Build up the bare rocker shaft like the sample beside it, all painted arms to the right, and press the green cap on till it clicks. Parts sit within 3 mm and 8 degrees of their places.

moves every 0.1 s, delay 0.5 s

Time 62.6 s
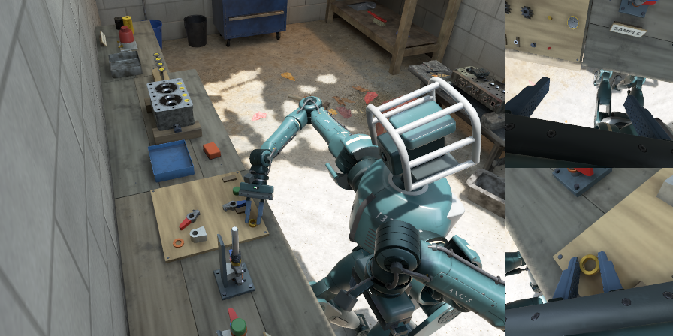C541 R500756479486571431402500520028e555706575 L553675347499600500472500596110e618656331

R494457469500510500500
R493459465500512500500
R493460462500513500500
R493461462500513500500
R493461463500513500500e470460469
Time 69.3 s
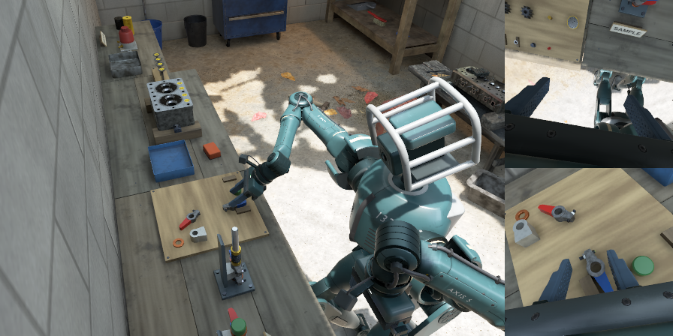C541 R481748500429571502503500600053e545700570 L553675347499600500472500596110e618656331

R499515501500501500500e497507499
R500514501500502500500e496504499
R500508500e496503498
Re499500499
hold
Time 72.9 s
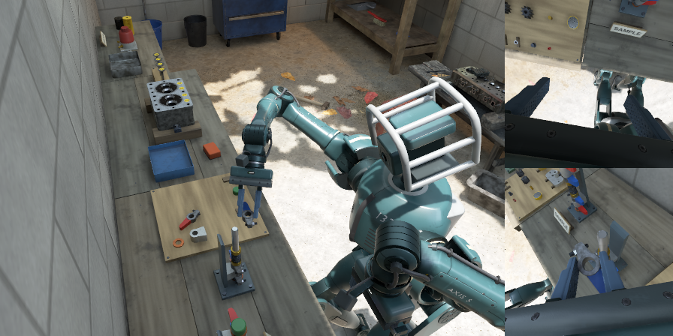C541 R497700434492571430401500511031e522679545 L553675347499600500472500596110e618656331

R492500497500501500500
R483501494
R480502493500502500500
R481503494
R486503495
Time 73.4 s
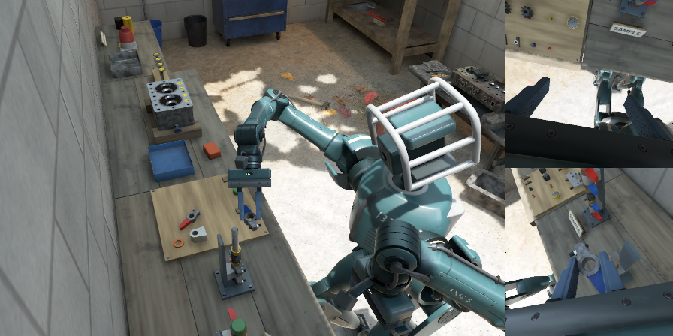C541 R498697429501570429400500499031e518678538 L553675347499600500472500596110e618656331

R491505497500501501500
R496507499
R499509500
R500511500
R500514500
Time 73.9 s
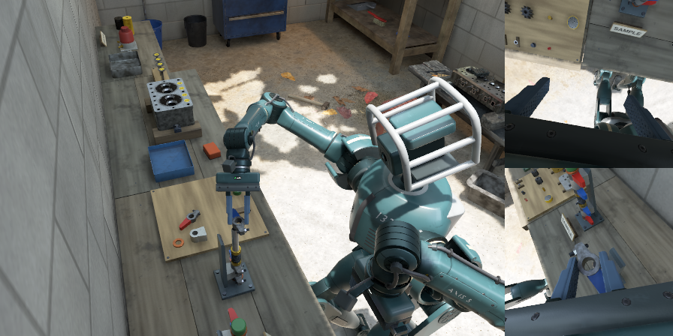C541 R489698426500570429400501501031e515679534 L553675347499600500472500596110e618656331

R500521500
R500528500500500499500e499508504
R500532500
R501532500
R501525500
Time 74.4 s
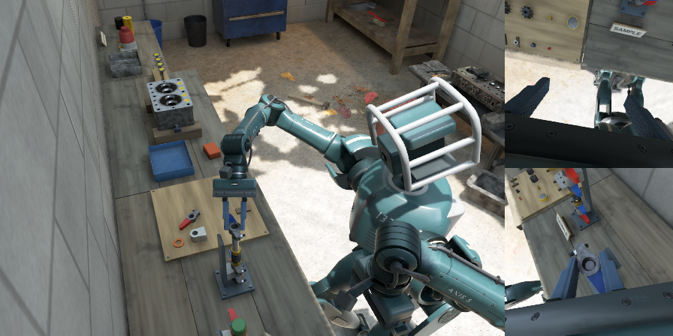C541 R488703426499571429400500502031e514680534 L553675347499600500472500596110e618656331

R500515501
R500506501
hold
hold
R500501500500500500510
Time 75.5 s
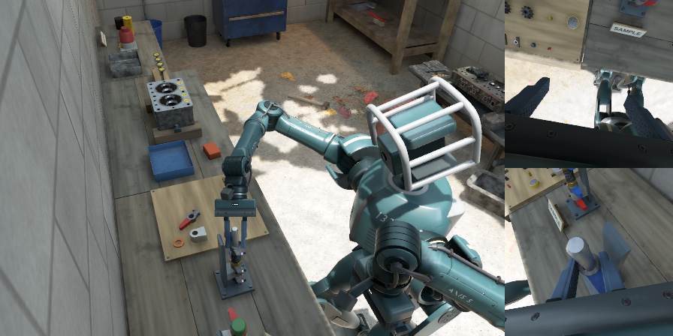C541 R488721426499570429400500502037e513687536 L553675347499600500472500596110e618656331

R495482531505506500500
R492489531507510500516
R490502524508513499500
R488511518509515498500e506489503
R487514516510516498500
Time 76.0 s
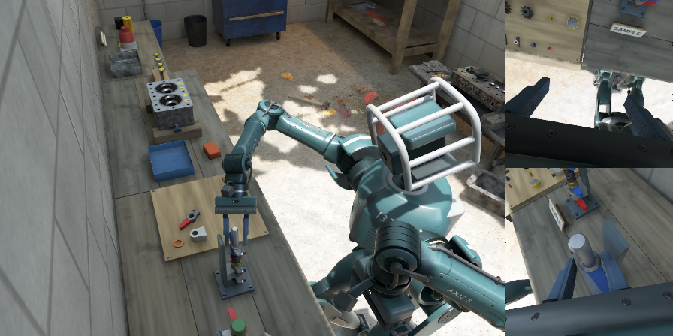C541 R488718428499570429400500502038e514687538 L553675347499600500472500596110e618656331

R485516516511517497500
R481519518512520495500
R478521518513522494500
R477521518513522493500
R477520517512522492500
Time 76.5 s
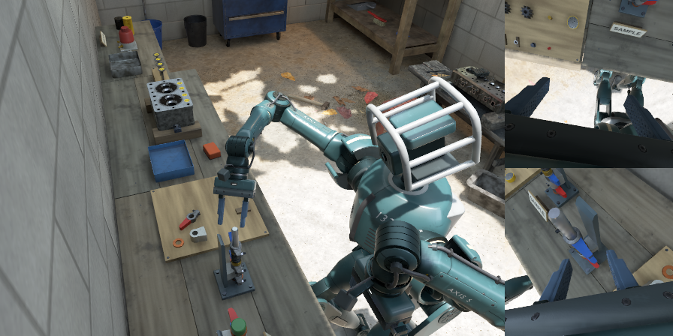C541 R484716442487579440402500521054e520683544 L553675347499600500472500596110e618656331

R476520517512522492500
R476520516511522491500
R477520516510523489500e490498475
R477521516508522489500
R476522515507522489500
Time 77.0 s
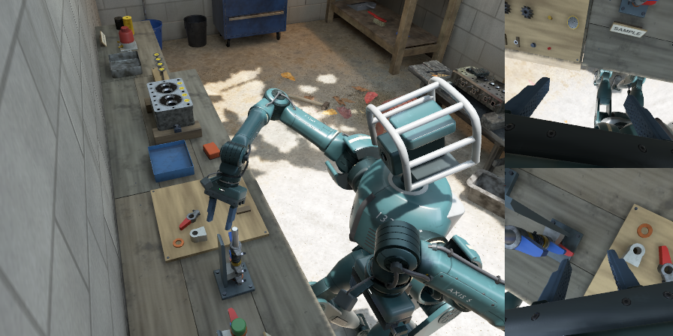C541 R472727453478592469419501559054e517678537 L553675347499600500472500596110e618656331

R479525513506520489500
R485527510504515491500
R491522506502509495500
R496511503
hold
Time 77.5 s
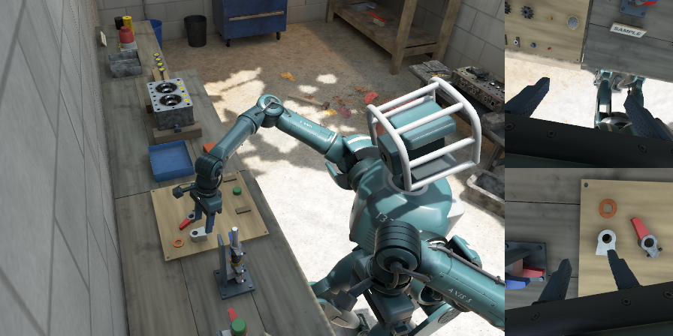C541 R460738462489599493451501587054e511679523 L553675347499600500472500596110e618656331

hold
hold
R500508500500500500493
R500516499
R500520500501501500500
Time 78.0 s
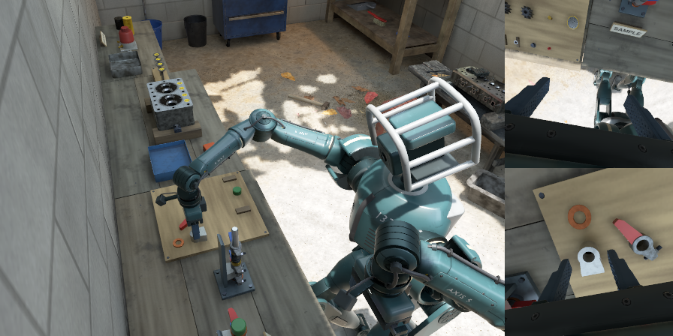C541 R454748465500600499469501595054e507684518 L553675347499600500472500596110e618656331

R500518499
R500511500
hold
hold
R500500500499500500474
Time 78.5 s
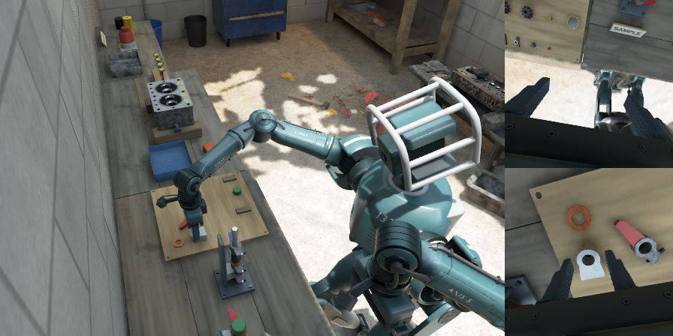C541 R454752465500600500469500595047e507685518 L553675347499600500472500596110e618656331

hold
hold
hold
hold
hold
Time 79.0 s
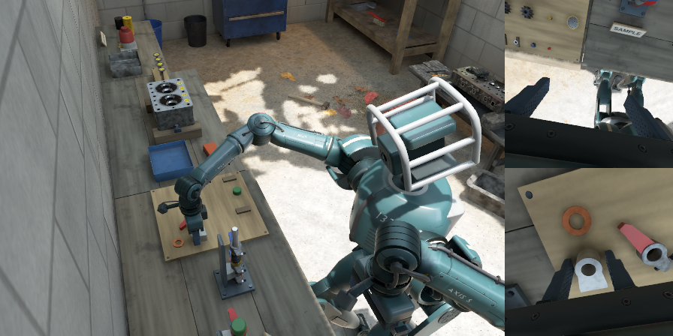C541 R454757465500600500470500595047e506687518 L553675347499600500472500596110e618656331

R500498500
R500485499500499500500
R501470498500496500500
R503465496500488500500
R506468494500479500500
R507473492500475500500e503487496
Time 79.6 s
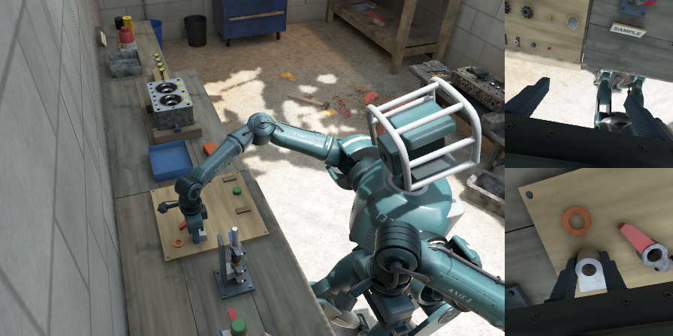C541 R454756465500600500470500595033e507688518 L553675347499600500472500596110e618656331

R507478492500474500500
R507481492501474500500
R507483492500474500500
R507483492500473500500
R507484492500473500500
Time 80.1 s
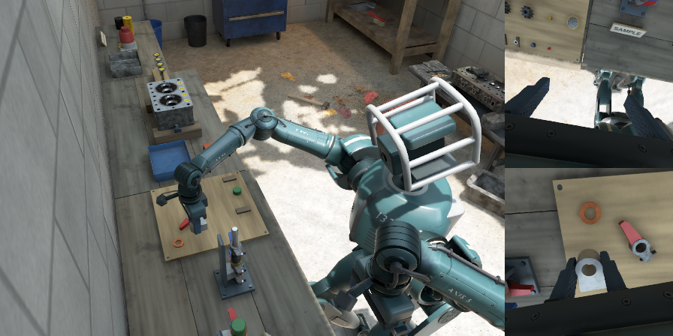C541 R456741463500600499445500584033e508681517 L553675347500600500472500596110e618656331

R507484492500474500500
R507484492500474500500
R507484492500474500500
R507484492500474499500
R507485492500474499500
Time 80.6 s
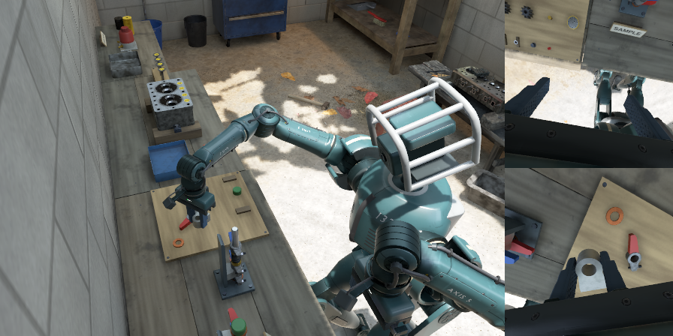C541 R459732459500600500414500551033e509678516 L553675347499600500472500596110e618656331

R507485491500474500500e502492494
R508486491500474500500
R508486491500474500500
R508486491500474500500
R508486491500474500500
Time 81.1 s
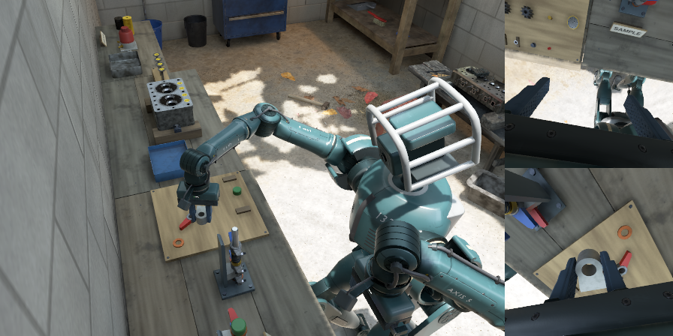C541 R463723455500600500400500504033e509676514 L553675347500600500472500596110e618656331

R509486490500474500500
R509487490500474500500
R509487490500474500500
R509488490500474500500
R510488490500474500500
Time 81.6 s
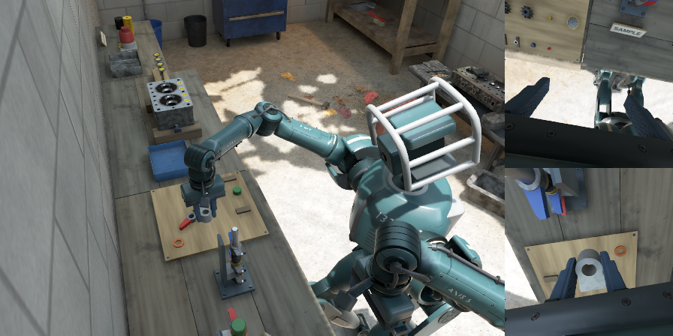C541 R468715449500600500412500452033e510673510 L553675347500600500472500596110e618656331

R510488489500474500500
R510489489500474500500
R510489488500474500500e503494491
R510489489500474500500
R510489489500474500500
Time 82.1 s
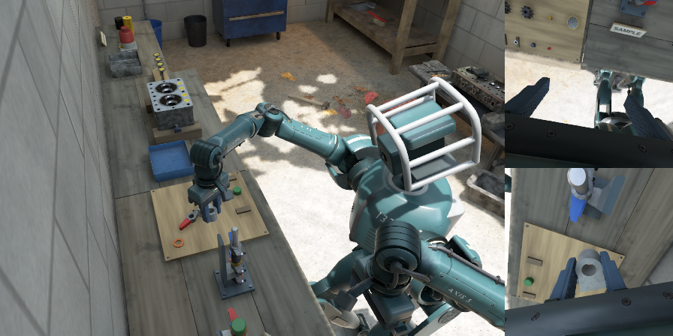C541 R472709444500600500441500419033e510672507 L553675347499600500472500596110e618656331

R510490488500474500500
R510491488500474500500
R510491489500475500500e505490491
R509492490500479500500e507488492
R505495494500488500500
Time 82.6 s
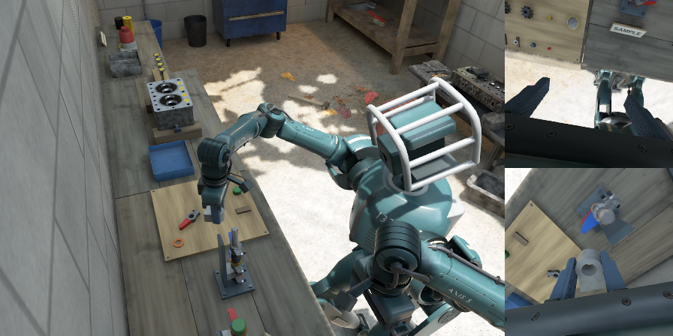C541 R479702437500600500492500400033e511669502 L553675347499600500472500596110e618656331

hold
hold
R500499500500500500500
R501499500
R502500499
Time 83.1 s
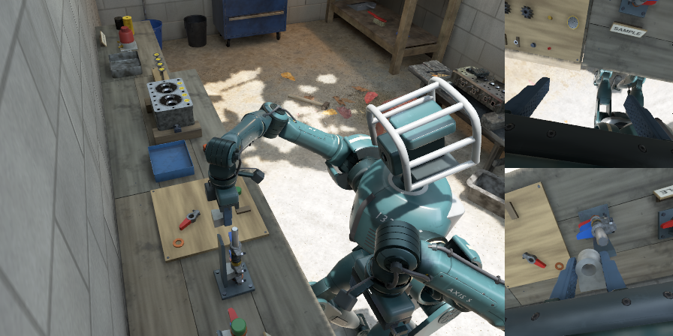C541 R483698432500600500531500405033e513666497 L553675347499600500472500596110e618656331

R507501495
R513502489500499500500
R514504489
R510506492
R505508496
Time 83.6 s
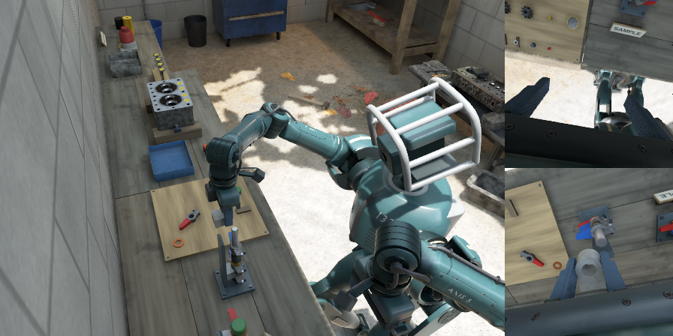C541 R483698432500600500531500405033e513666497 L553675347499600500472500596110e618656331

R502510499
R500512500
R500512500
R500508500
hold
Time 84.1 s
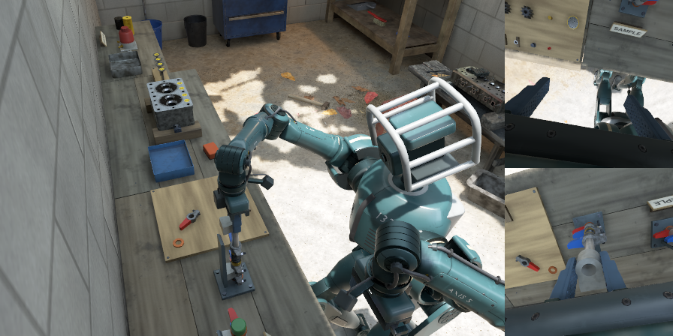C541 R489701427500600500532500405033e513666496 L553675347499600500472500596110e618656331

hold
hold
R500509500
R500518500
R500523500
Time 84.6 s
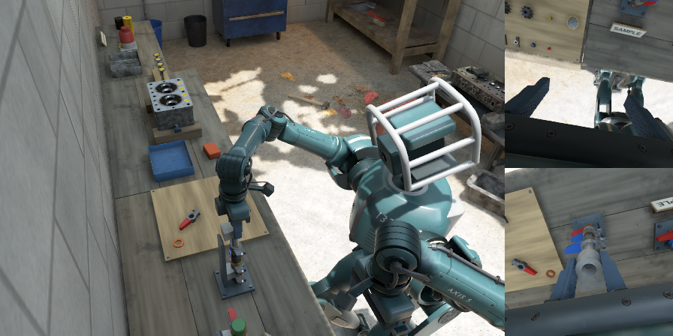C541 R489705428500600500532500405033e512668497 L553675347499600500472500596110e618656331

R500522500
R500518500
R500512500
hold
R500501500
R500500500
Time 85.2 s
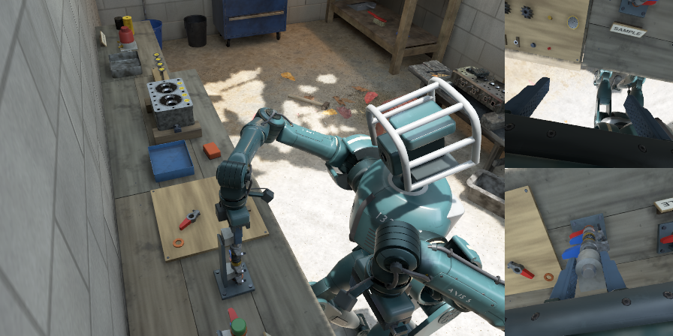C541 R489713428500600500532500405033e510672499 L553675347499600500472500596110e618656331

hold
R500500500500500500510
hold
hold
hold
R500498500
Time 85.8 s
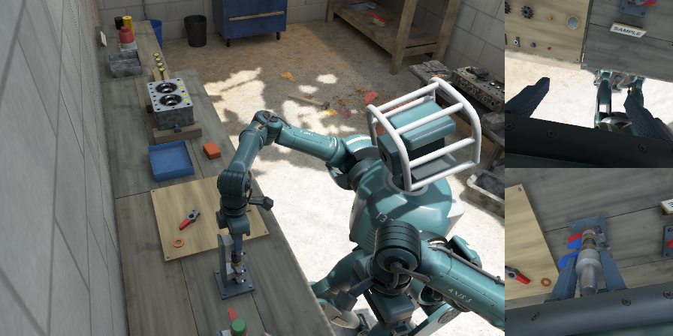C541 R489717427500600500532500405033e509673499 L553675347499600500472500596110e618656331

R500487500e504491498
R500474500
R498462499
R495458500500502500509
R490470508500510498500
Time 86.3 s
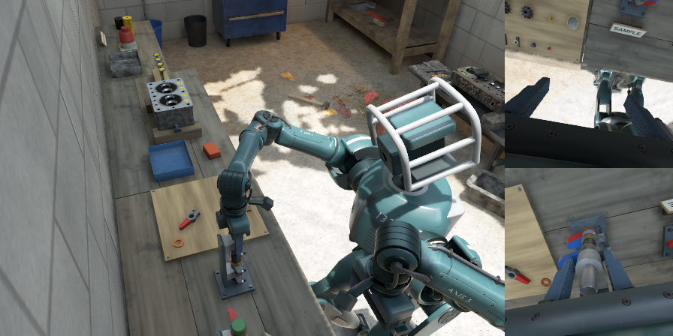C541 R489717428500600500532500405043e509673499 L553675347499600500472500596110e618656331

R486488517501519497500
R483503523501525496500
R483510525500527496500
R482513526500527495500
R482513525500527495500e498505518
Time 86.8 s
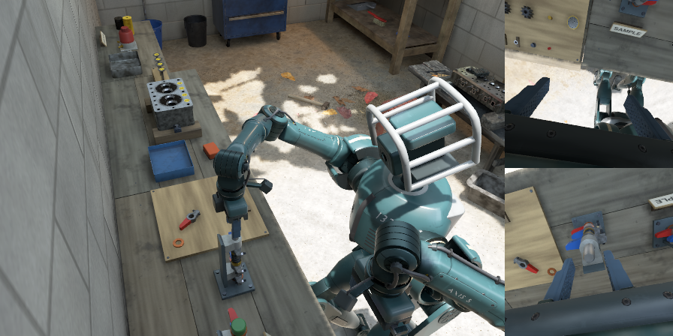C541 R487701428500600500529500404048e513667496 L553675347499600500472500596110e618656331

R483514525499527496500
R483514525498527496500
R483515524498527496500
R482516523498527496500
R483517524498527497500
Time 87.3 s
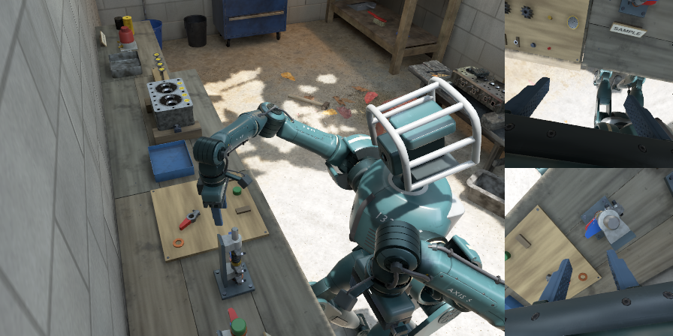C541 R477704442510600498477500403052e511669504 L553675347499600500472500596110e618656331

R484519524497527497500
R484520523497527497500
R484520522496527497500
R485521522496527498500
R485522523496528499500e505510525
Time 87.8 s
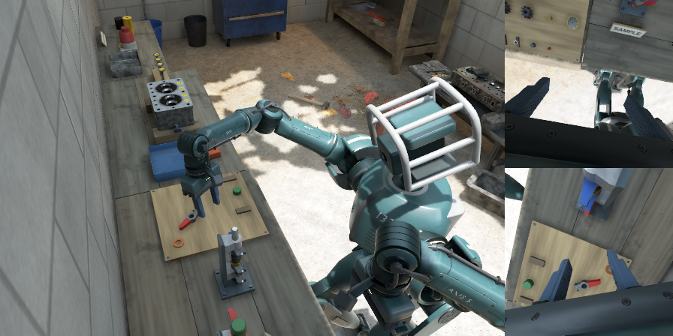C541 R468713455513598488432500427052e510674516 L553675347499600500472500596110e618656331

R485523523496527499500e508508525
R486523522495527499500
R486523522495527500500
R486524523496527500500
R486526522496527500500
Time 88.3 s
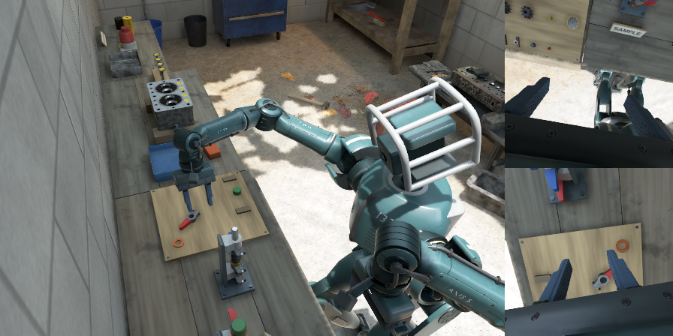C541 R460723466509597476406500465052e511680527 L553675347499600500472500596110e618656331

R486529521496526501500
R490533517497520501500
R494532511498513501500
R497520505499507501500
R499506502
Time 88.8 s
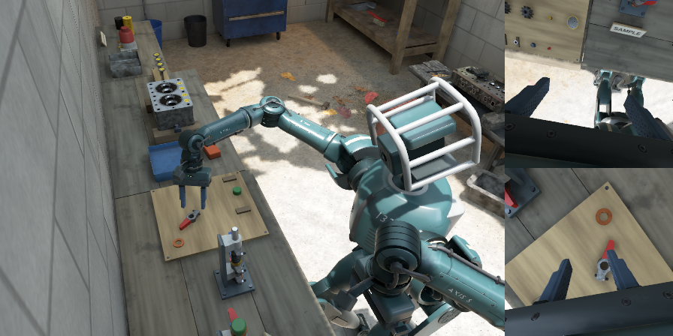C541 R452737480493594467402500521052e517687542 L553675347499600500472500596110e618656331

R500500500
hold
R500501500500499500493
R500506500500500500500
R499511500
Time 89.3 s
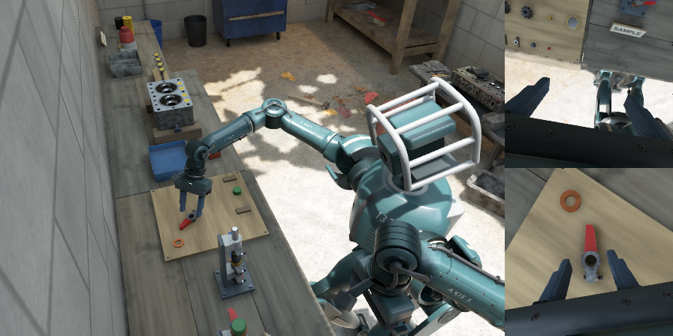C541 R448750485484593466409500542052e519692547 L553675347499600500472500596110e618656331

R499514500e498501498
R500514500500501500500
R500509500
hold
hold
R500499500500500500474
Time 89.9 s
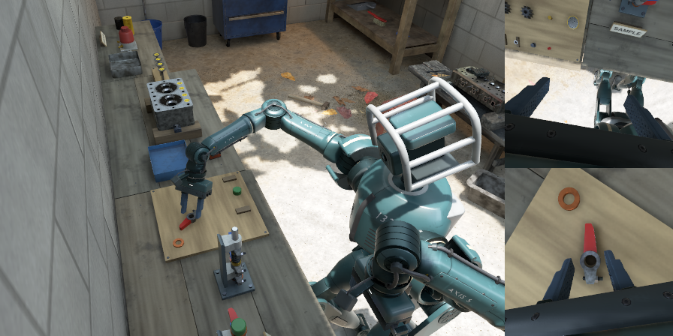C541 R448753485484593466409500542045e518693546 L553675347499600500472500596110e618656331

hold
hold
hold
hold
hold
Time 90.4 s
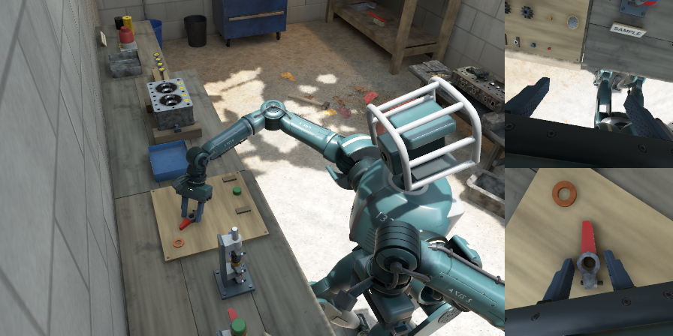C541 R448756485484593466410500543045e518693546 L553675347499600500472500596110e618656331

R500498500
R501484499
R502468497500503500500
R508459491500511500500
R515458484500519500500
R519462479500524500500
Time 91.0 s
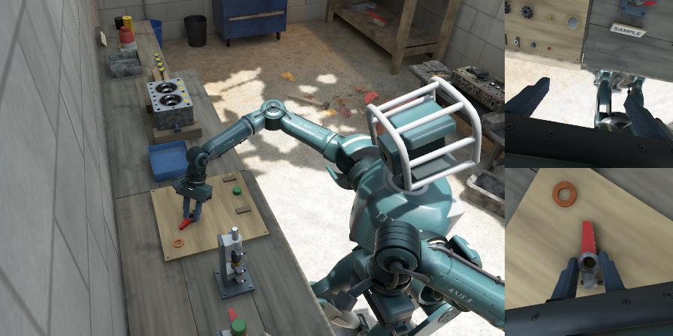C541 R448756485484593466410500543031e518693546 L553675347499600500472500596110e618656331

R519468478500527500500e505474494
R520471478500528499500
R520471478500527499500
R520472478500527500500
R520472478500527500500
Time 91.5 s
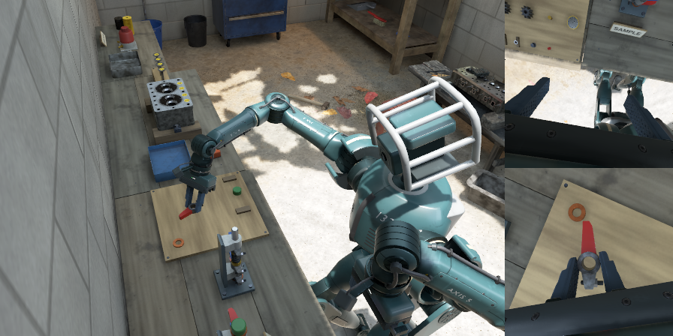C541 R454736479476593471423500564031e521684547 L553675347500600500472500596110e618656331

R520471479500527500500
R520471478500528500500
R520472478500528500500
R520473478500527500500e505471465
R520475477500527500500e507472463
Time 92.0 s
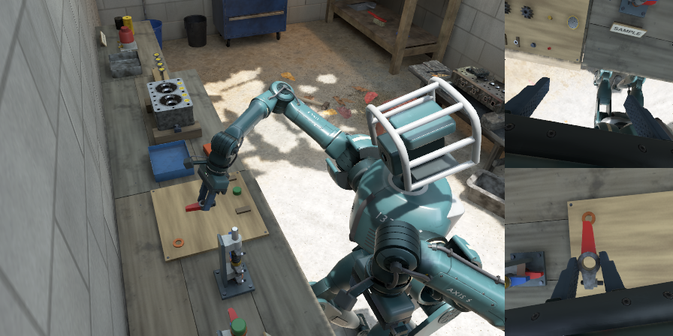C541 R464721467465593487464500593031e522670539 L553675347500600500472500596110e618656331

R520477476500527500500e507477461
R521481474500527500500e507481460
R522484473500527500500e508484458
R522488472500527500500e509487457
R522491470500527500500
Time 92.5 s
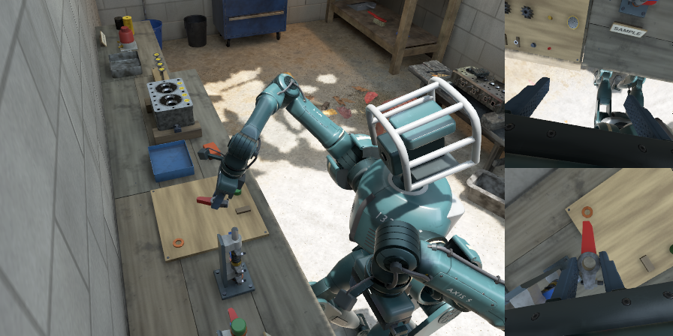C541 R475706455463593506515500599031e524655522 L553675347500600500472500596110e618656331

R523495469500527500500
R523498468500527500500
R520499472500524501500
R517499477500519501500
R510500487499511500500
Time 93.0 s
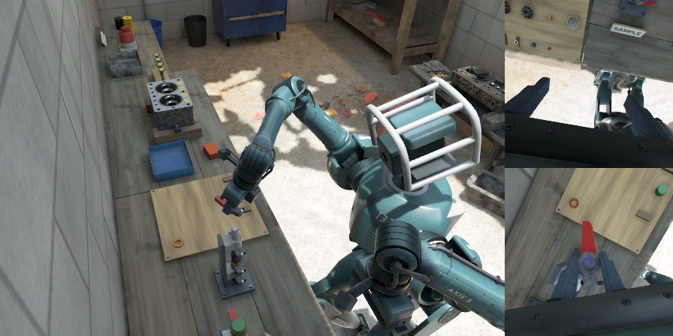C541 R487698440470593523561500579031e528647498 L553675347500600500472500596110e618656331

R503500495
R500500500
hold
R498500500
R488500503
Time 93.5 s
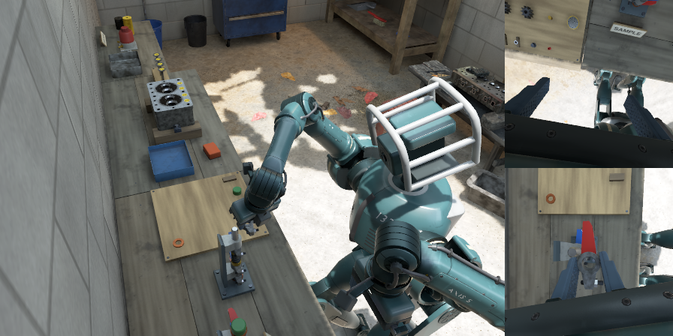C541 R497698426481593532586500551031e532648480 L553675347499600500472500596110e618656331

R478501505
R478503505
R485504503
R493506501
R498509500
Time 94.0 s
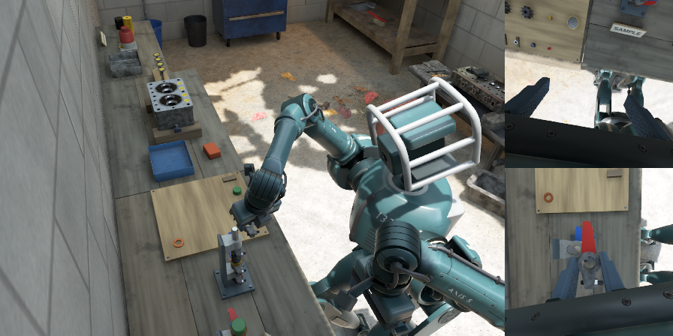C541 R495698427481593532586500551031e531648480 L553675347499600500472500596110e618656331

R500512500
R500512500
R500508500
hold
hold
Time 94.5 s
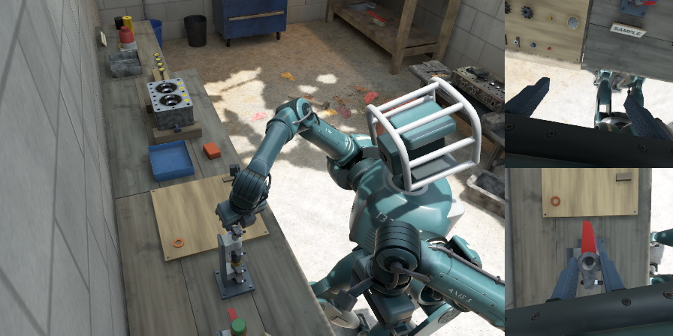C541 R488700428481593532586500551031e529651480 L553675347499600500472500596110e618656331

hold
R500506500
R500513500
R500514500
R500510500
hold
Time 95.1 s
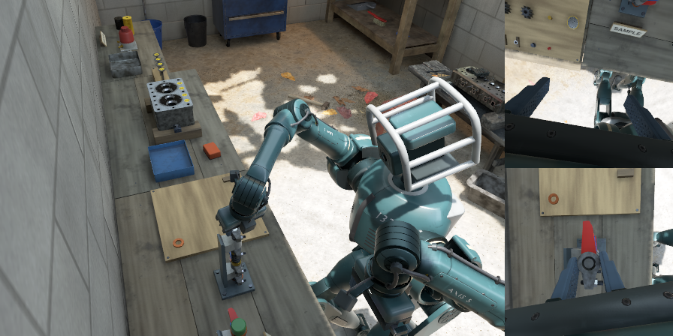C541 R488704428481593532586500551031e527652480 L553675347499600500472500596110e618656331

hold
R501500500
hold
R500500500500500500510
R500500500500500500507
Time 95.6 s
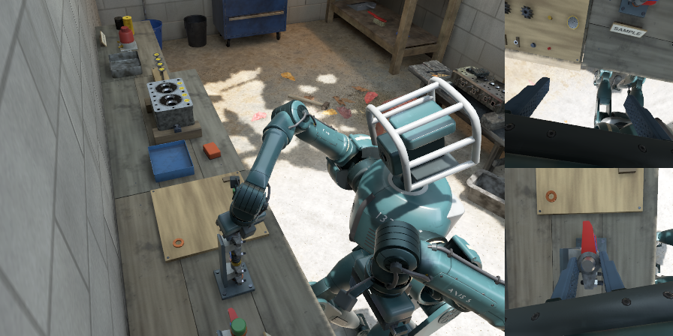C541 R488710428481593532586500551031e526653480 L553675347499600500472500596110e618656331

hold
hold
R501498500
R503488497
R503476494
R496469498502496501500
